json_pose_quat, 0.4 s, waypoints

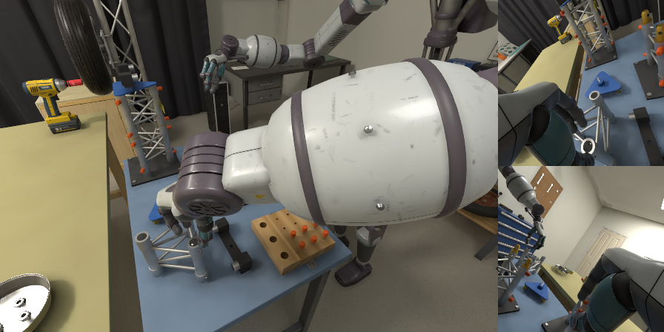R 600 -443 973, 41 40 -82, 58 58 57, 12, tips 21 36 154, 23 81 155, 9 55 93. L 802 198 883, 0 1 -100, -52 85 1, 44, tips 21 -26 153, 34 -90 155, 9 -91 154. Base. Camera 797 528 1283, -29 -75 -60, -93 36 -1
{"right": {"position": [0.600, -0.443, 0.973], "rotation": [0.116, 0.365, 0.881, 0.278], "gripper": 0.012, "thumb": [0.021, 0.036, 0.154], "index": [0.023, 0.081, 0.155], "middle": [0.009, 0.055, 0.093]}, "left": {"position": [0.802, 0.198, 0.883], "rotation": [0.001, -0.270, 0.963, 0.003], "gripper": 0.044, "thumb": [0.021, -0.026, 0.153], "index": [0.034, -0.090, 0.155], "middle": [0.009, -0.091, 0.154]}, "base": [0.000, 0.000, 0.000]}

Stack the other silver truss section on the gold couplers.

{"right": {"position": [0.599, -0.443, 0.973], "gripper": 0.011}, "left": {"position": [0.803, 0.200, 0.840], "rotation": [0.002, -0.274, 0.962, -0.002], "index": [0.034, -0.091, 0.155], "middle": [0.010, -0.091, 0.154]}}
